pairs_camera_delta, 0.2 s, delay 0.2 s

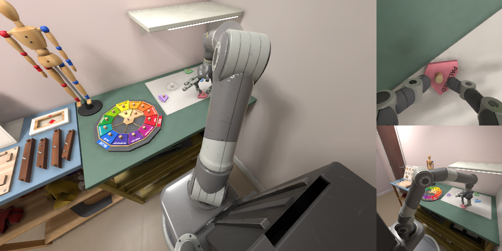R 101 -226 811, -5 60 80, -99 -14 5, 25, tips 0 -26 176, 30 125 157, 0 22 178, -30 124 158. Base. Camera 556, 0 -61 -79

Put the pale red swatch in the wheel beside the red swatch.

position x=+0 y=+7 z=+9 rotation rx=+0.1 ry=+0.0 rz=+0.0 grip=-16 thumb thumb_x=+0 thumb_y=+8 thumb_z=+0 index index_x=+0 index_y=+1 index_z=+0 middle middle_x=+0 middle_y=-9 middle_z=+0 ring ring_x=+0 ring_y=+1 ring_z=+0
